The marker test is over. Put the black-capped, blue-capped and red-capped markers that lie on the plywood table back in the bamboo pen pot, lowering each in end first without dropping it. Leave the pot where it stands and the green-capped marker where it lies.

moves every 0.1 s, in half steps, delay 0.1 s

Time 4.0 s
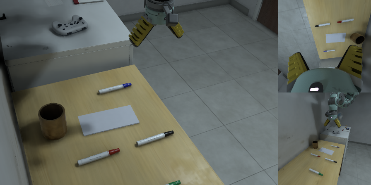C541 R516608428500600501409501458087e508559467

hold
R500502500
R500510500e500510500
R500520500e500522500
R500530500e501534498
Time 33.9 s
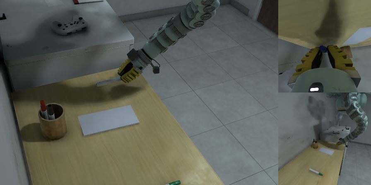C541 R495687488432569475535501406012e554619490

R488472487517482506500
R481448472532466512500
R474434454547452517500
R467434450555446520500
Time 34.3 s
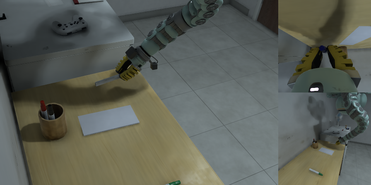C541 R492681486432569474547514413012e555615490

R471450456543456518500e482464532
R476468466529468515500e490484498
R480476474526476511500
R480476478524478511500
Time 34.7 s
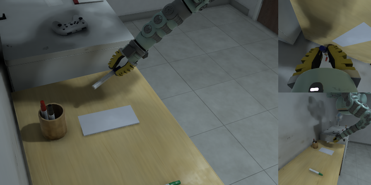C541 R486670477433569474568544442012e553607495

R483480481524476509500
R481478476527472508500e494494483
R476472466535466510500e485494495
R474470461540460512500e480494497
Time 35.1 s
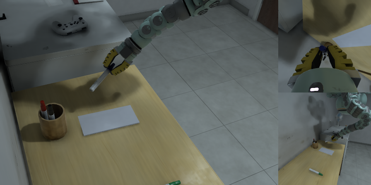C541 R482665472432569476573558464012e553607488

R471466457544456514500e479500492
R463466455548450515500
R459466453553446517500
R464468459548454515500
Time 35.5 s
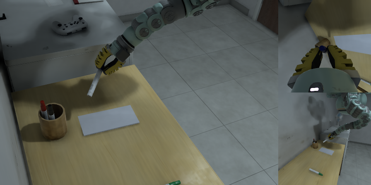C541 R475658463434571476571570509012e548607486

R476478472535468510500
R480486478525474507500
R480488478523476506500
R481486476523478506500
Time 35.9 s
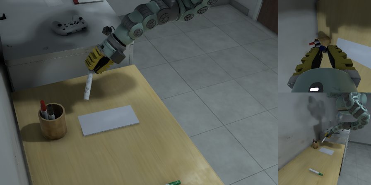C541 R469653455434572478557567547012e540611486

R483486477523478506500e469508497
R477486475529472508500e472518477
R471486464537462509500e457520472
R466482454541456511500e433508484
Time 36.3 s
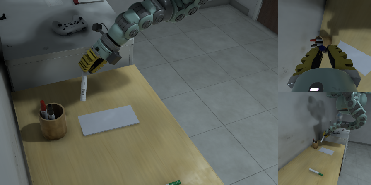C541 R465650449435573479543559569012e533613485

R462482446546450513500
R454484439555442513500
R451488435553442513500
R454492439546448513500
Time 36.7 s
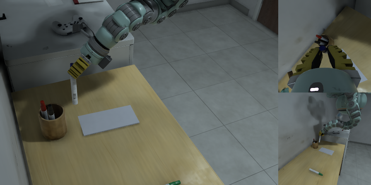C541 R456646438436574480507531595012e513613482

R465498451537458509500
R473500463525470507500
R485502477516482504500
R493502491508492503500
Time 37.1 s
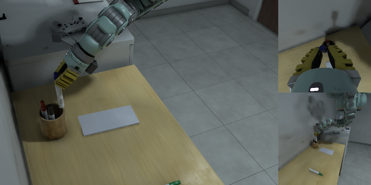C541 R448645427437575481474503597012e496609475

R498500495
hold
hold
hold
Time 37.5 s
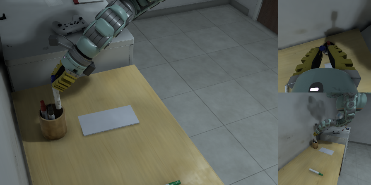C541 R447645425436575481471500596012e495609474

R494516506
R489536513
R490556516496500499500
R495568513491500497500
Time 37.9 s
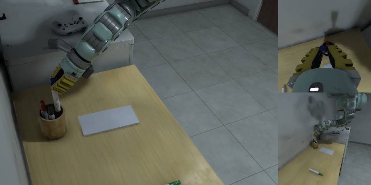C541 R445651427436575481471500596012e495610475

R498568512489500496500
R500562513491500497500
R498552510494500498500
R501542504496500501500
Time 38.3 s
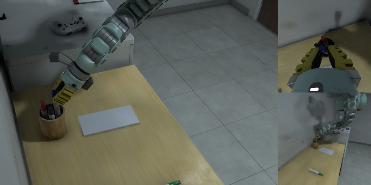C541 R444665429438575475471507595012e497616477

R501532503
R501526503500500500524
R499514502
hold
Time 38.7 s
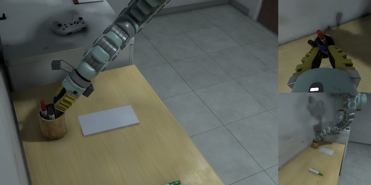C541 R444671430438574475471508595012e499620476

hold
hold
hold
hold
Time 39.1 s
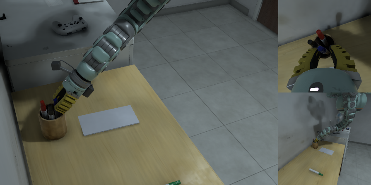C541 R444671430438574475471508595032e499620476

hold
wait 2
R514482503
R531462509500500500540
R546450515501500503540
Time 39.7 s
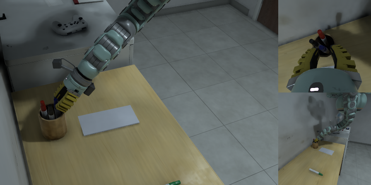C541 R446668430438574474471508595032e500619476

R553444517504500508540
R556444516504500512540e537480528
R554448515506500513540
R548458515505502510540
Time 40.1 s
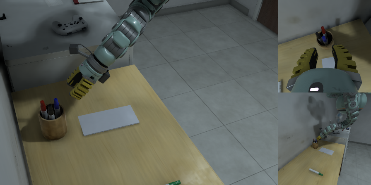C541 R458657434433571476470504595044e507615483

R542466513504502508539
R534476512
R524480509
R511490506
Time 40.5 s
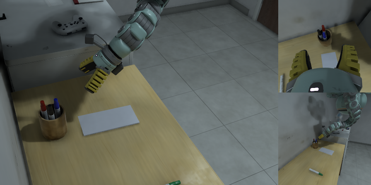C541 R466650436430568478471500596077e514612487

R504496501
hold
hold
hold
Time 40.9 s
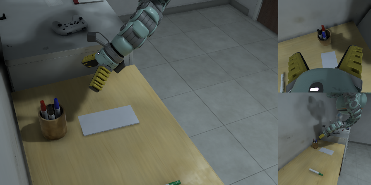C541 R467649437430568479471500596087e515611488

hold
hold
hold
hold
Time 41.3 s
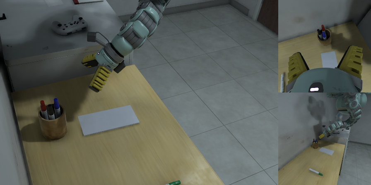C541 R467649437430568478471500596087e515611488

hold
hold
hold
hold
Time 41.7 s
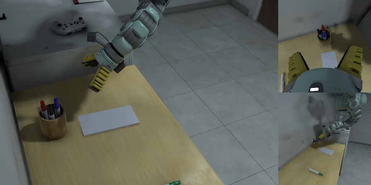C541 R467649437430568478471500596087e515611488

done
